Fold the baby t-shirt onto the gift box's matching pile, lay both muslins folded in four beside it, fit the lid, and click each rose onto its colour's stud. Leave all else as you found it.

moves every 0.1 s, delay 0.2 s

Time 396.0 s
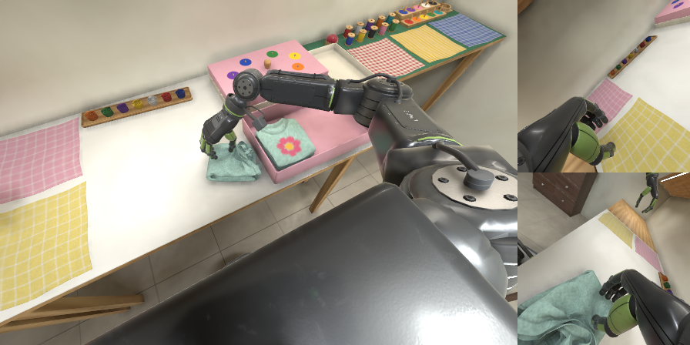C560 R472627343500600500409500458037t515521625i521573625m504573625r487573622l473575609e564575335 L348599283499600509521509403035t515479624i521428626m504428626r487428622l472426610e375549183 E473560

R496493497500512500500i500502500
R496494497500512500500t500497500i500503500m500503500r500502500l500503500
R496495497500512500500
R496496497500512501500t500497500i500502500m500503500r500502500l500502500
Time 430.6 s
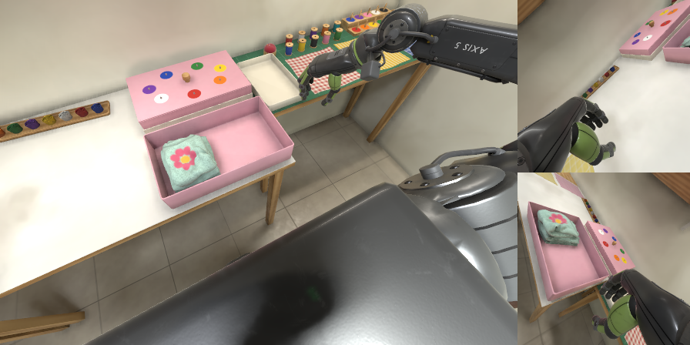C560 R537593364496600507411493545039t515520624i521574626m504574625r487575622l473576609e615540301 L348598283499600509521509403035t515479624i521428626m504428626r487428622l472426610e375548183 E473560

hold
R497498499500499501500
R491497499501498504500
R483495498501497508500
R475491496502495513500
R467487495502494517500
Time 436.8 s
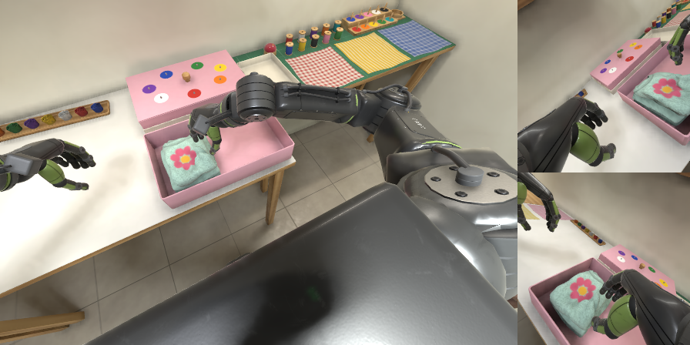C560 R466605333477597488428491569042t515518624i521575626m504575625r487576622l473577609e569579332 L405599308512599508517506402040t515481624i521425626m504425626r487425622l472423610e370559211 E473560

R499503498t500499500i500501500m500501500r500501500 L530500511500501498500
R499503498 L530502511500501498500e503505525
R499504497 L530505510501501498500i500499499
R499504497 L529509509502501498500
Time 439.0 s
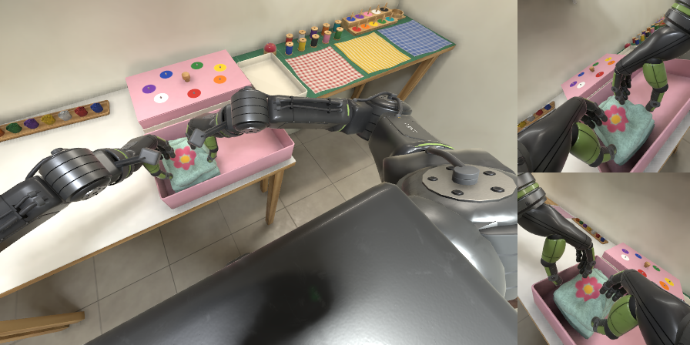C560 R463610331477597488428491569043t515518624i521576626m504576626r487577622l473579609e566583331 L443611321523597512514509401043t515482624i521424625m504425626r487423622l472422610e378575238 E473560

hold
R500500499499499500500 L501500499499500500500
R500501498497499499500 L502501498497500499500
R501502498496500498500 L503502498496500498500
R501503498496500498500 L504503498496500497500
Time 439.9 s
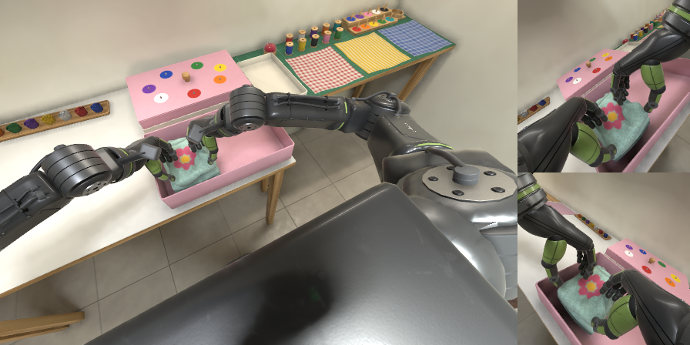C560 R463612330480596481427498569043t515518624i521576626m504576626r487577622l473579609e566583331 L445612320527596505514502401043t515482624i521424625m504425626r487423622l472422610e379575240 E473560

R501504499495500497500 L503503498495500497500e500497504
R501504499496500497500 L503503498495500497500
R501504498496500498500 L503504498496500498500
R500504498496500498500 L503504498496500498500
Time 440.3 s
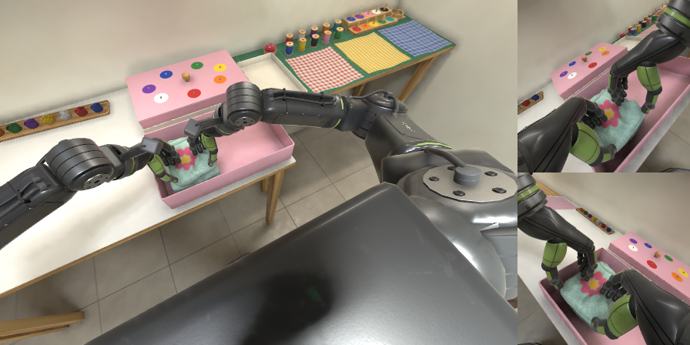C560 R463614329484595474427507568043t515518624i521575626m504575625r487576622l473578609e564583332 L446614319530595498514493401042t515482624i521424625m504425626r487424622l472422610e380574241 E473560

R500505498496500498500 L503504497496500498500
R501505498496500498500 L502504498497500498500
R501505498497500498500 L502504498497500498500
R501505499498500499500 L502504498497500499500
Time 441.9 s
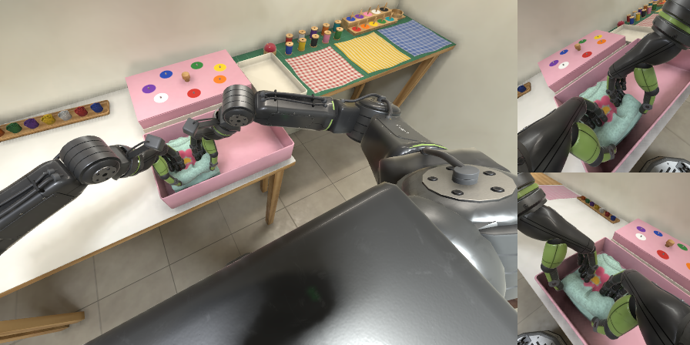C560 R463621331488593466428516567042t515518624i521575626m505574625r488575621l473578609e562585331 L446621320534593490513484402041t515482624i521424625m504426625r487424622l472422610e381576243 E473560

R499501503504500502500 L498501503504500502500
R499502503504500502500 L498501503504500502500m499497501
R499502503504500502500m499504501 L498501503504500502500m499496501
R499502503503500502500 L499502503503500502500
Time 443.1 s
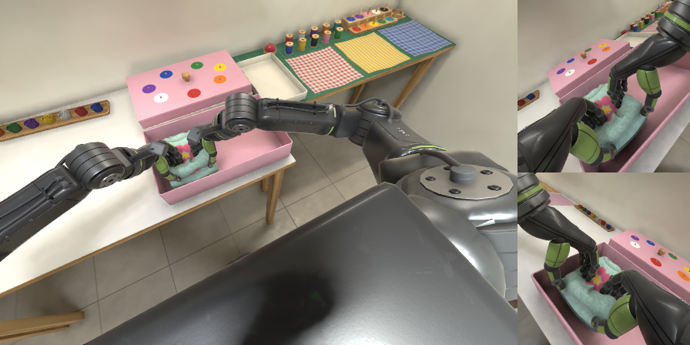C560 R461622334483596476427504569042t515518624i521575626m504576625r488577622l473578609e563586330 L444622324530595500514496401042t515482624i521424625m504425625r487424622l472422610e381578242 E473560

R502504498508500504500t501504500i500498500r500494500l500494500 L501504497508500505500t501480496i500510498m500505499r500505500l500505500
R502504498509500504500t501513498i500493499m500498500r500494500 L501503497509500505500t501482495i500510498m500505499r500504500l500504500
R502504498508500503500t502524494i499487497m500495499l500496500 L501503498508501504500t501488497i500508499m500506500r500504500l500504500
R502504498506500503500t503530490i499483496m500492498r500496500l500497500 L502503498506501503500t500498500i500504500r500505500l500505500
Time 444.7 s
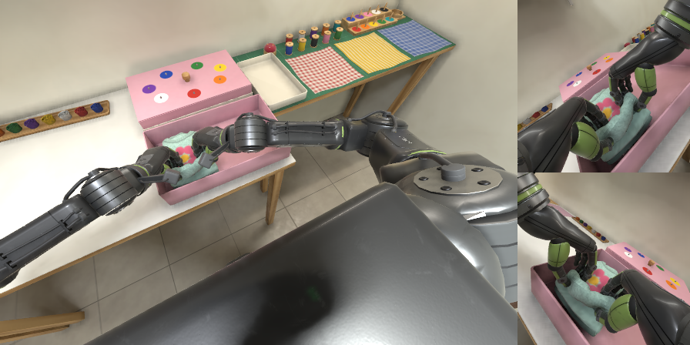C560 R461624334473596495428483567016t516533623i521563625m504566625r487560622l472562609e568591326 L444624324518596520512518402020t515470624i521436625m504434625r487439622l473437610e381582237 E473560

Rt500499500i500501500l500501500 Lt501486496i500506499m500503499
Rt500502500i500499500m500496501r500499500l500498500 Lt501488496i500506498m500503499l500501500
Rt500507498i500497499m500499499r500494500l500494500 Lt502482493i499510497m500505499
Rt501512497i500494499m500498499 Lt502479490i499513495m500507498r500501500l500501500
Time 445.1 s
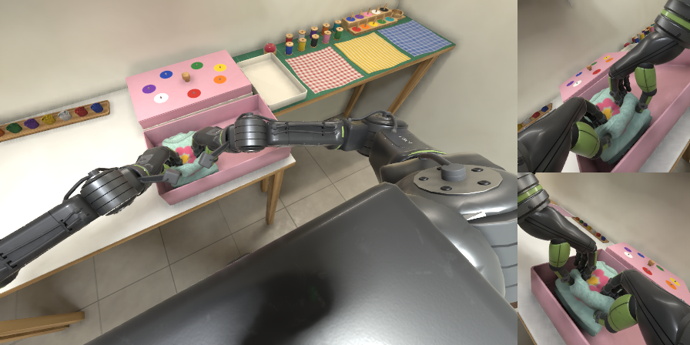C560 R461624334473596495428483567020t515529625i521564626m504565626r488565622l473567609e568591326 L444624324518596520512518402009t516461622i521439624m504436624r487439622l473437609e381582237 E473560

Rt501514496i500492498m500497499l500496500 Lt502482492i499512496
Rt501513496i500492498m500496499 Lt502481491i500514495r500502500l500502500
Rt502521491i499487495m500493498 Lt503476488i500517494m501508498
Rt503526487i499483493m500491497r500499500 Lt504474486i500518493m501509497
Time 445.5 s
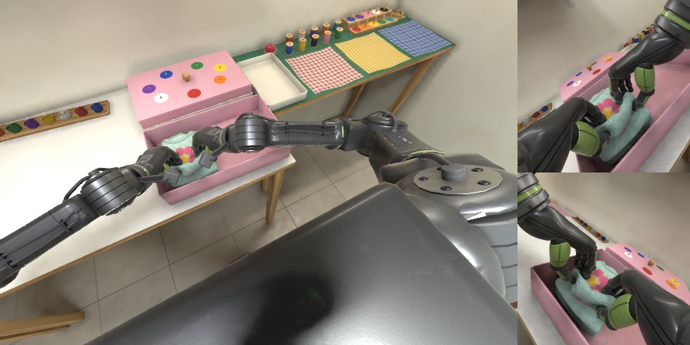C560 R461624334473596495428483567009t516539623i521561625m504565625r488559622l472561609e568591326 L444624324518596520512517402005t516458621i520439624m504437624r487440622l472438609e382582237 E473560

Rt504530484i499481492m500490497l500499500 Lt504473486i499519493r500502500l500501500
Ri499480492m500490497r500498500 Lt503473484i498520492m500510496l500502500
R502502498t504530483m500490496l500499500 Lt503472484i498521492r500502499
Rt505530483i500479492r500498500l500499500 Lm500511496
Ri501478491m501489496l500499500
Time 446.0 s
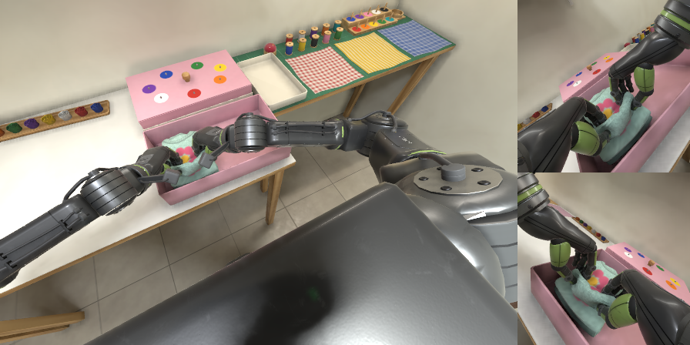C560 R461624334473596495428483567005t515542622i519561625m504563624r488558622l472560609e568591326 L444624324518596520512518402004t516457621i521438625m504438624r487442622l472441609e382582237 E473560

Rt505530483l500499500 Li498522491r500502500l500501500
Rr500498500l500499500 Lt504471484
hold
hold
Lm500511496
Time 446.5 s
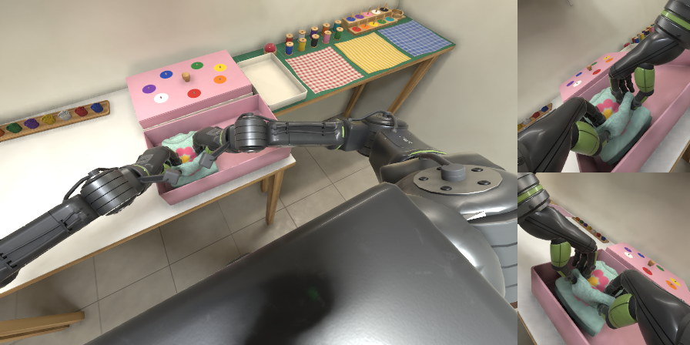C560 R461624334473596495428483567004t514542622i517561625m504562624r488557622l472558609e568591326 L444624324519596520512518402003t515457621i518439625m504439624r487443622l472442609e382582237 E473560

Ll500501500
Lt505471483m501511496
L500500499i502523491r501502500
R501500499 L500499499
R501497499 L500496499t505470483
R501494500 L500493500499500499500
R501490500499501499500t506531482 L500489500m500512496
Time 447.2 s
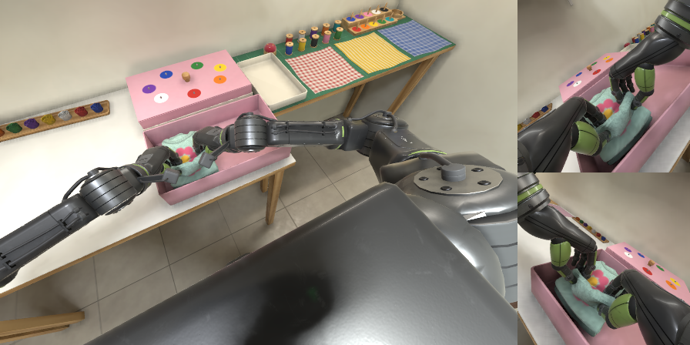C560 R461624334473596495428483567004t514542622i516561625m504561624r487556622l472558609e568591326 L444623324519596519512517402003t516457622i521439625m504439625r488444622l472443609e381582237 E473560

R501486501l500499500e497491507 L499486501499500499500m500512495l500501500
R499483501 L499484502498500499500r500502499
R499483503499500500500 L498483503t504469483i499524491
R498483503 L498483503499500499500i499524490
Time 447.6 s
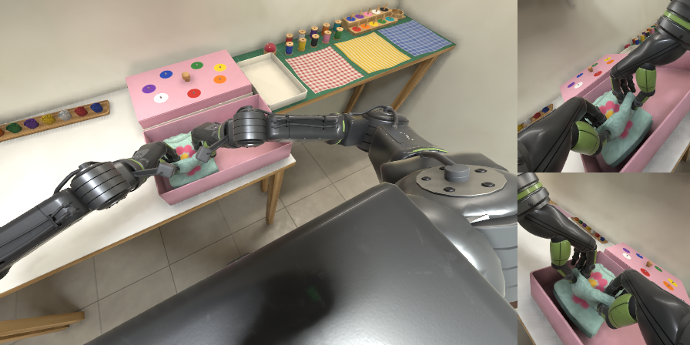C560 R461619334474596494428485568004t514542622i516561625m504561624r488556622l472557609e568589327 L444619324520596518513516402003t516457622i521439625m504440625r488444622l472444609e381580238 E473560

R499483505499501499500 L497483504499499499500t504468482
R498482505499501499500 L496482506m501512495r500502500l500501500
R497482507499501499500 L496482507498500500500
R496482509499501498500 L495482507
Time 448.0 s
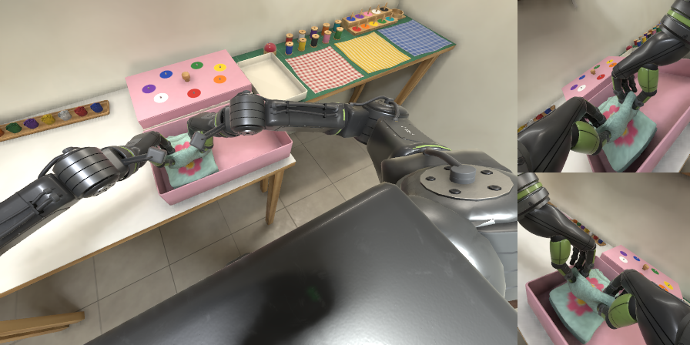C560 R461612336475596493428486568004t514542622i516561625m504561624r488556622l472557609e566585330 L443612326521596516514514402003t516457622i519439626m504440625r488445622l472444609e380576240 E473560

R496481509498501498500 L494481509498499500500
R496481509 L493481510498499499500
R496482511499500499500 L494482509498499499500e499486508
R495481511499501499500i503477491 L494481510498499500500
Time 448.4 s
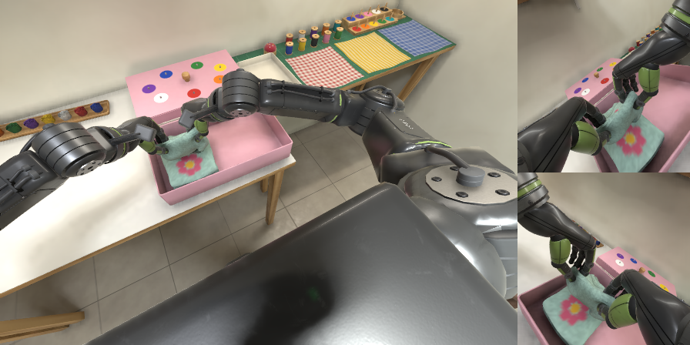C560 R459605339477597491429490569004t514542622i516561625m504561624r488556622l472557609e562581333 L440604330521597513514511402003t516457622i519439626m504440625r487446622l472445609e380572243 E473560

R495482511499501498500 L493481510
R496483510 L493483509499500500500
R496483510 L494484508
R497484509500501500500m500490497 L495484508499499500500i500524490
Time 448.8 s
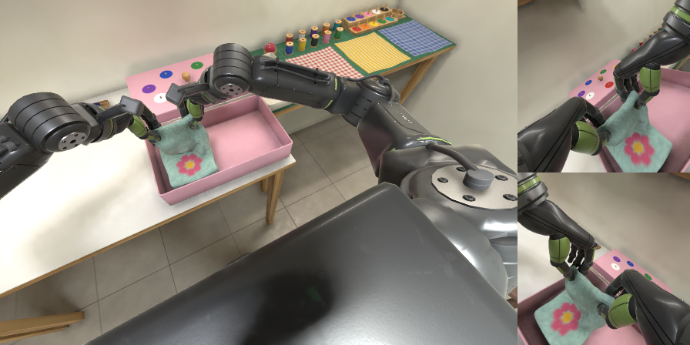C560 R457597344479597489429492570004t514542622i515561625m504560624r488556622l472557609e558577336 L437597334522597511515508401003t516457622i519439626m504440625r487446622l472445609e380566247 E473560

R497486508 L495485507
R497486508500501500500t506532482r500499499 L495485507t503467481
R497486507i504477491l500499500 L495486506i489520491m500513494r500501500l500501500
R498487506500501500500r500499500 L496487505500499500500r500501500
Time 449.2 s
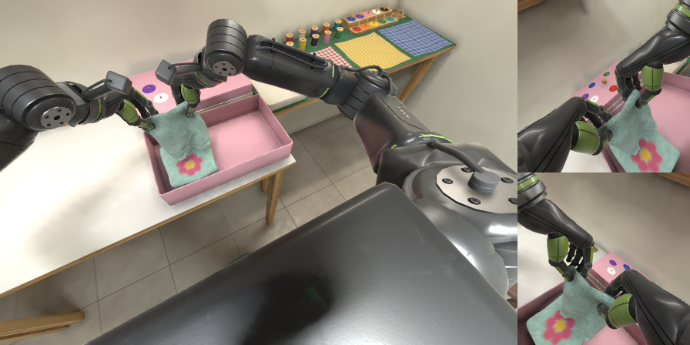C560 R455591348479597489429493570003t514542622i516561625m503559625r488556622l472557609e555573337 L435591338522597510516507401002t519458623i531443625m505439626r488446622l472445609e380563250 E473560

R498489505 L497489504i491522491
R499491504i499476490m501490495r500499500 L497491503i496524489
R499493503 L498493502i498525489
R500495502t504532482 L499495501
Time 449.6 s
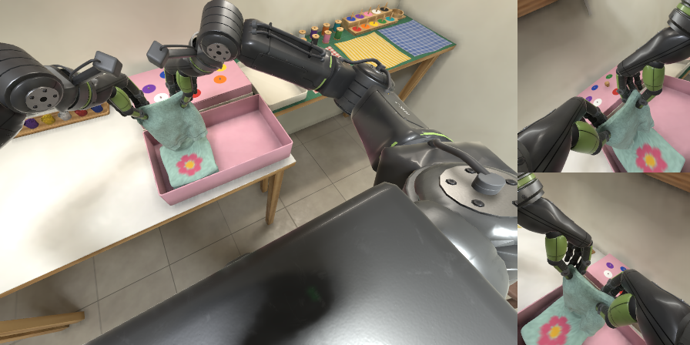C560 R454586351479597489430493571003t517542622i522561626m503560625r488555622l472556609e553571338 L433586340522597510516507402002t515457622i521439626m504440626r487447622l472446609e381560252 E473560

Rt505532482
hold
hold
hold
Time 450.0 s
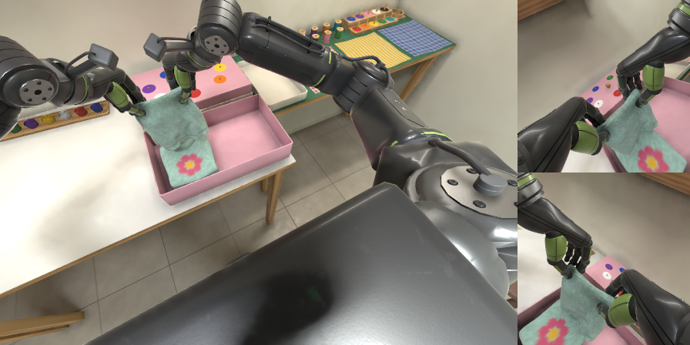C560 R454585352479597489430493571003t515543622i516561625m503559624r487554622l472556609e552570339 L433585341522597510516507402002t515457622i519439626m504440626r487447622l472446609e381559252 E473560

hold
hold
hold
hold
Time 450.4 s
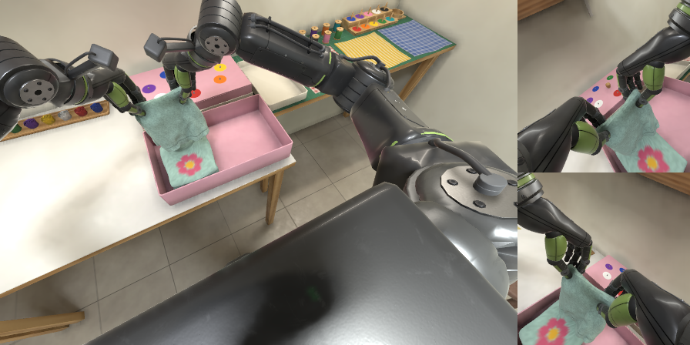C560 R454585352479597489430493571003t516543622i516561626m503559624r487554622l472556609e552570339 L433585341522597510516507402002t515457622i519439626m504440626r487447622l472446609e381559252 E473560

hold
hold
hold
hold
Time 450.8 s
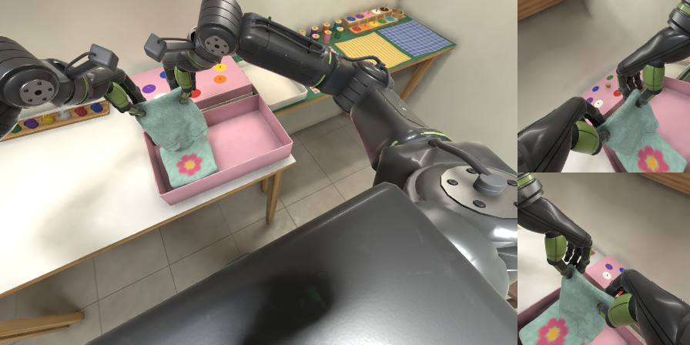C560 R454585352479597489430493571003t516543622i516561626m503559624r487554622l472556609e552570339 L433585341522597510516507402002t515457622i519439626m504440626r487447622l472446609e381560252 E473560

hold
hold
hold
hold
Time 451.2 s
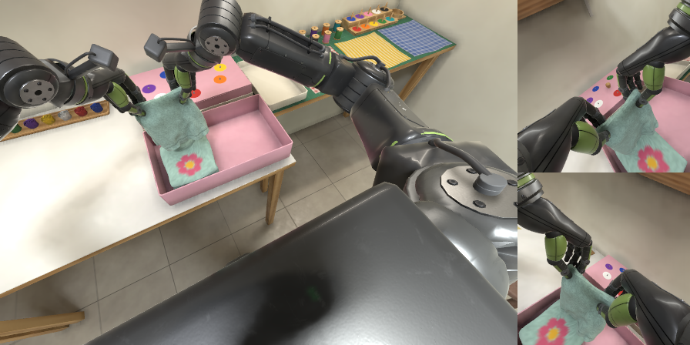C560 R454585352479597489430493571003t516543622i516561626m504559624r487554622l472556609e552570339 L433585341522597510516507402002t515457622i519439626m504440626r487447622l472446609e381560252 E473560

hold
hold
hold
hold
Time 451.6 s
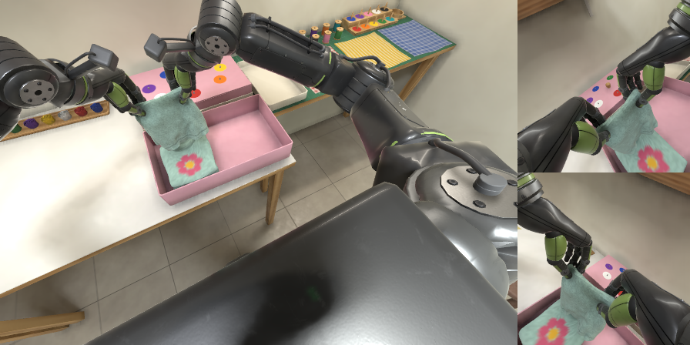C560 R454585352479597489430493571003t516543622i516561626m504559624r487554622l472556609e552570339 L433585341522597510516507402002t515457622i519439626m504440626r487447622l472446609e381560252 E473560

R500499500501501500500 L499499500501500500500
R499499501 L499499501502500501500
R498499501502500501500 L498499501503500501500
R498499502504500502500 L497499502503500502500
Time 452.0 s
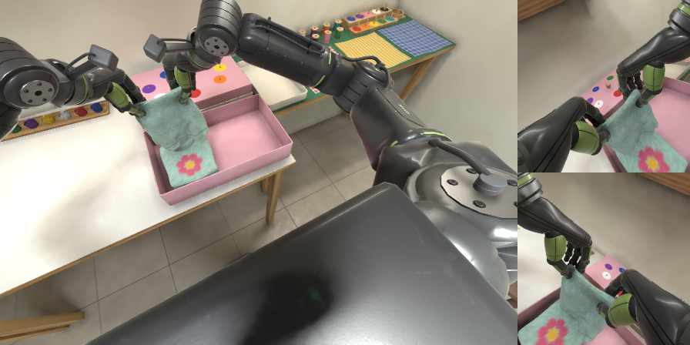C560 R453585352478597490430492571003t516543622i516561626m504559624r487554622l472556609e552570339 L433585342522597511516508402002t515457622i519439626m504440626r487447622l472446609e381560252 E473560

R498499503504500502500 L496499503504499502500
R497500504505500502500 L497500504505499502500
R496500504506500503500e502500500 L496501504505500503500
R496501503506500503500 L496501504506500504500
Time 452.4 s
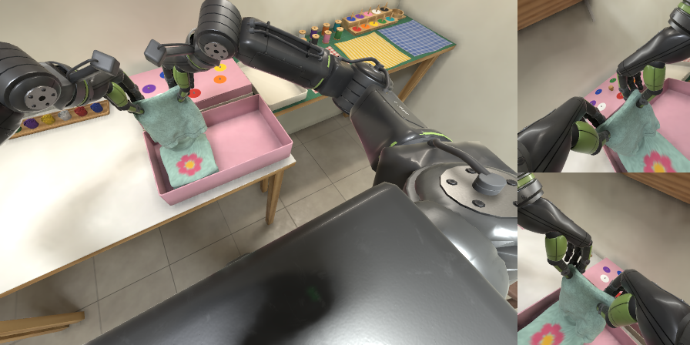C560 R452585354476597494431487571003t516543622i516561626m503559624r487554622l472556609e552570339 L431585343519597516517513402002t515457622i519439626m504440626r487447622l472446609e381560251 E473560

R497501504507500504500 L496502504507500504500
R497502503507500504500m501490496 L497503504507500503500
R498502503507500504500 L497503503507500503500
R498504502507500504500 L497504502507500504500e499506495
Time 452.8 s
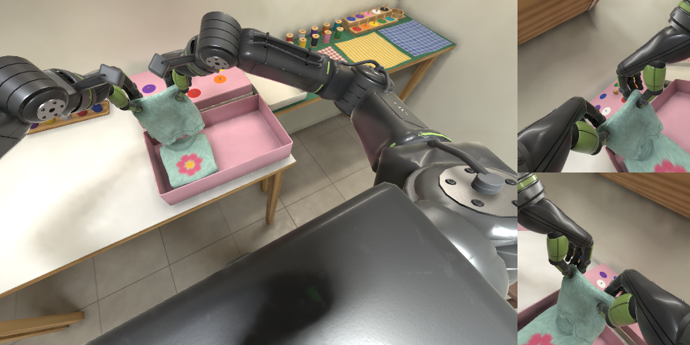C560 R450586356471596504431477569003t516543622i516562626m503559625r487554622l472556609e553571338 L429586346514596525516523404002t515456622i519439626m504440626r487447622l472446609e380562250 E473560

R499506502507500504500l500499500 L498506502507500504500e499506495
R499508501507500504500 L499508501507500504500m501513494e500509495
R500510500507500503500 L500511501507500504500e501512495
R500512500507500503500i504474490 L500513501507500503500e501514494
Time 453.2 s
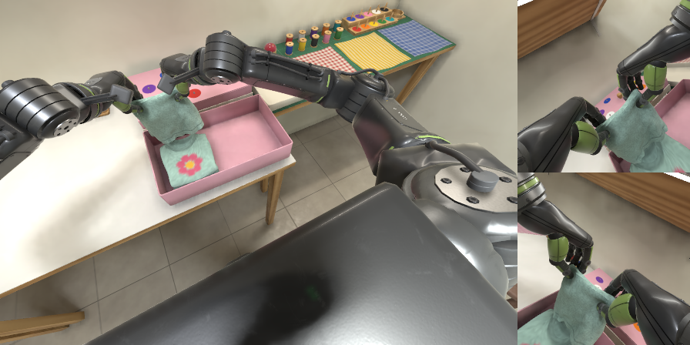C560 R449589358466593513433466566002t516543622i516562626m504560625r487554622l472556609e555575337 L428588348509593535514533407002t515456622i519439626m504440626r487447622l472446609e380565248 E473560

R500512500507500504500 L500513500507500503500e501513494
R501512498506500504500r500499500 L501511498507500503500
R503510495t504532482m501489495 L502509496505500503500
R504508492502500501500 L504508493
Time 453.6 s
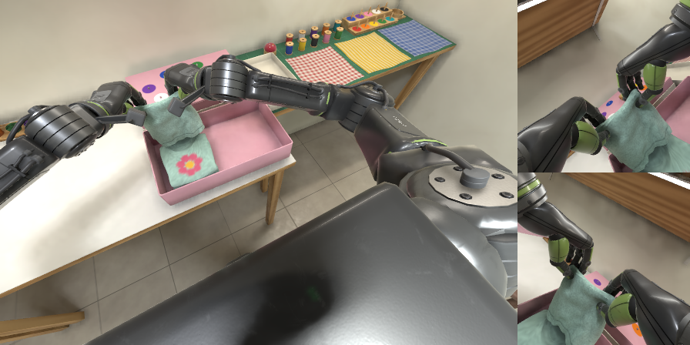C560 R448594359462590523435456562002t517543622i518562626m504560625r487554622l473555609e557580334 L428594349505590544512543411002t515456622i519439626m504440626r487447622l472446609e380570246 E473560

R505507489i502473489 L506508489
R507507485r500499500 L507508486
R508507484l500499500 L508507485501500500500
R508507484t504532481 L508507485
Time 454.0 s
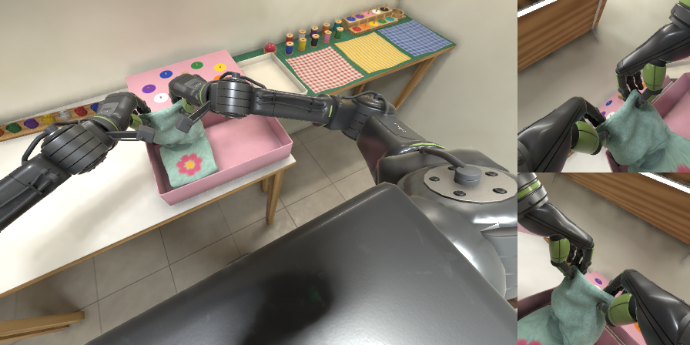C560 R450598356460588525436454561002t517544622i517562626m504560625r487553622l473555609e560584332 L429598346503588547511546412002t515456622i519439626m504440626r487447622l472446609e380574243 E473560

R508508486 L507508486
R507508488 L507508487
R506508488 L507509488
R506508488e506503496 L506508488
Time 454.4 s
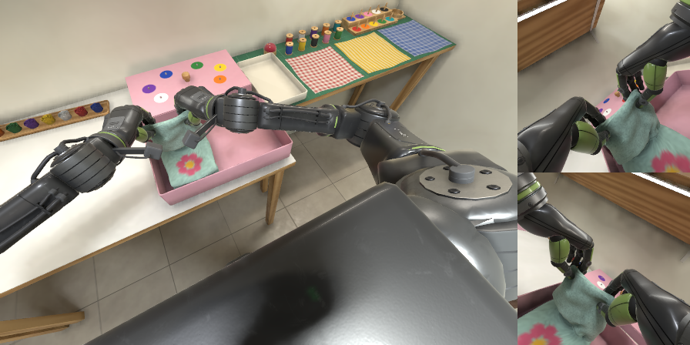C560 R453602350460588525436454561002t517544622i516562626m504560625r487552622l472554609e563587330 L432602340503588548511547412002t515456622i519439626m503440626r487447622l472446609e380578240 E473560

R506509488499500500500 L506509488499500500500
R506508488 L506508488
R506508488 L506509488
R506509488 L506509489
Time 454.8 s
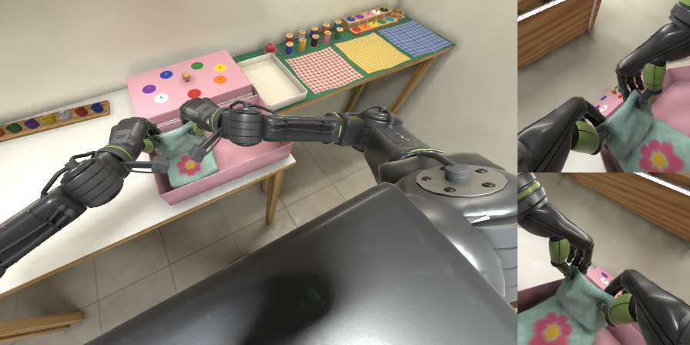C560 R455606345460588525436454561002t517544622i516562626m504560625r487552622l473554609e565589328 L435606335503588547512546412002t515456622i519439626m503440626r487447622l472446609e381581237 E473560

R506509489499500499500 L506510489499500499500
R506509489 L506509489
R505509489499500499500 L506509489499500500500e500503496
R505510489498500500500 L505510489499500500500
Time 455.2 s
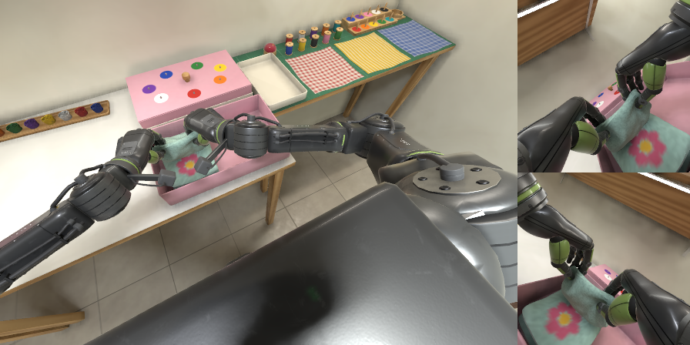C560 R458610340461589524435455562002t517544622i516562626m504560625r487552622l473554609e567592325 L437610331504589546512545412002t515456622i519439626m504440626r487447622l472446609e381584234 E473560

R505510490498500500500 L505510490498500499500
R506510490 L506511490
R505510491499500499500 L505510491499500499500
R504510492498500499500 L504510492498500499500
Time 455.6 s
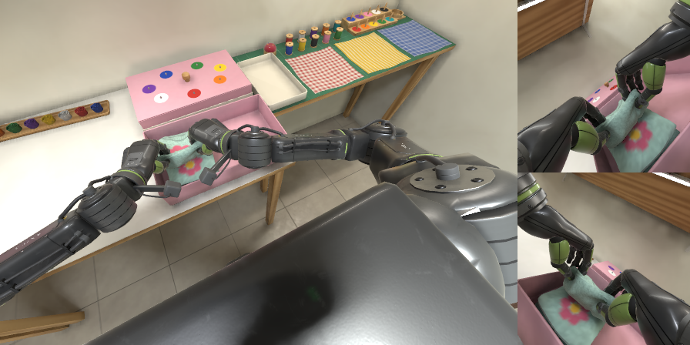C560 R460615336462590522435457562002t517544622i516562626m504560625r487552622l473554609e569594323 L439615326505590544512543411002t515456622i519439626m504440626r487447622l472446609e382586232 E473560

R503509493 L504509494
R503509494499500499500e502501499 L503509495499500500500
R503508495499500499500 L503508495499500499500
R502506497499500499500 L502506496499500499500
